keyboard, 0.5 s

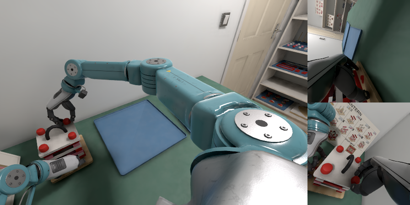R -351 413 431, 0 100 0, -95 0 -32, 25, tips 16 27 124, 24 67 125, 6 67 125. L -313 535 298, -29 86 42, -81 1 -58, 47, tips 10 -4 123, 13 -89 125, 6 -43 73. Base. Head -59 37. Camera 558, 0 60 80, 100 0 0

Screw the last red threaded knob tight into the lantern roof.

R> d1 q12 x20 thumb 1 9 -3 index -1 -2 -1 middle 0 -3 -2 L> x1
